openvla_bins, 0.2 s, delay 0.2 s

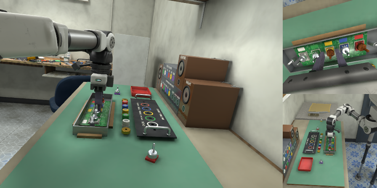R -152 43 615, -12 96 27, -12 -28 95, 35. Base. Camera 272, 12 -95 -27

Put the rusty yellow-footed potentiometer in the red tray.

128 128 128 128 128 128 0 128 128 128
